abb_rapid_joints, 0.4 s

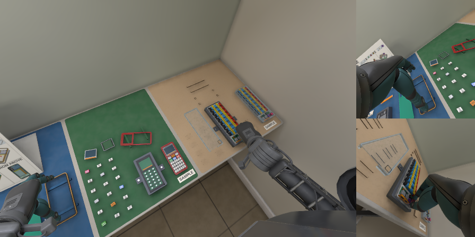R joints -53 13 3 135 -37 -51 24, 255 -389 865, 1 -55 -84, 99 -11 8, 0, tips 15 37 125, 16 59 126, 6 44 69, -10 40 61. L joints -31 46 9 142 26 -71 32, 368 312 979, 0 1 -100, -100 0 0, 96, tips 15 12 123, 21 -106 124, 4 -106 125, -13 -107 122. Torso joints 452. Base. Camera 184 50 1499, 39 -30 -87, -51 -86 7
T_ROB_R: MoveAbsJ [-52.9,12.6,2.7,134.6,-37.1,-51.4,23.6], vmax, fine, tool0;
T_ROB_R: g_MoveTo 0.0;
T_ROB_R: Set_thumb [15.4,36.5,124.7];
T_ROB_R: Set_index [15.9,58.9,125.8];
T_ROB_R: Set_middle [6.4,43.9,69.4];
T_ROB_R: Set_ring [-10.0,40.5,61.4];
T_ROB_L: MoveAbsJ [-30.8,46.1,9.0,141.8,25.7,-70.6,31.9], vmax, fine, tool0;
T_ROB_L: g_MoveTo 96.0;
T_ROB_L: Set_thumb [15.0,12.0,123.1];
T_ROB_L: Set_index [21.1,-105.6,124.2];
T_ROB_L: Set_middle [4.0,-106.2,125.3];
T_ROB_L: Set_ring [-12.6,-106.9,121.5];
Set_torso [452.2];
Set_base [0.0,0.0,0.0];

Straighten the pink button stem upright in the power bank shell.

T_ROB_R: MoveAbsJ [-58.1,25.6,15.4,138.8,0.1,-50.5,23.5], vmax, fine, tool0;
T_ROB_R: Set_thumb [15.5,40.7,123.2];
T_ROB_R: Set_index [16.7,53.8,124.4];
T_ROB_R: Set_middle [6.4,43.9,68.0];
T_ROB_R: Set_ring [-10.0,41.2,60.9];
T_ROB_L: MoveAbsJ [-31.0,46.2,9.3,141.9,25.9,-70.6,31.8], vmax, fine, tool0;
Set_base [0.0,-0.2,0.0];
